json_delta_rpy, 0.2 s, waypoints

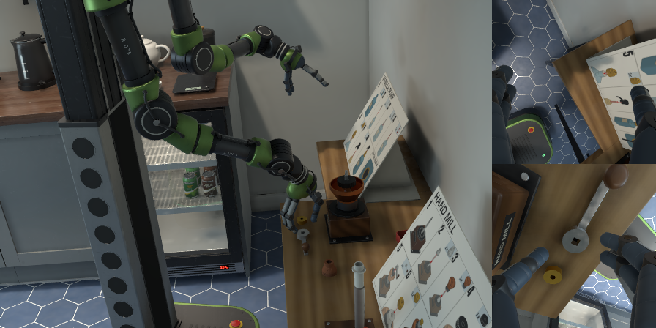R 443 -27 49, -2 -3 -100, -70 -71 4, 58, tips 0 -38 145, 12 37 147, -12 37 147. L 393 571 228, 38 18 -91, 88 -37 30, 126, tips 0 75 145, 12 -74 147, -12 -74 147. Base. Camera 670 -1432 974, -23 86 -45, 97 20 -10

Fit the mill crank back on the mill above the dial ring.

{"right": {"position": {"x": -0.3, "y": -0.5, "z": -4.8}, "rotation": {"roll": 0.0, "pitch": 0.0, "yaw": 0.1}, "grip": 0.45, "thumb": {"thumb_x": 0.0, "thumb_y": 2.4, "thumb_z": 0.0}, "index": {"index_x": 0.0, "index_y": -2.3, "index_z": 0.0}, "middle": {"middle_x": 0.0, "middle_y": -2.3, "middle_z": 0.0}}, "left": {"position": {"x": 0.0, "y": -0.2, "z": 0.0}}}
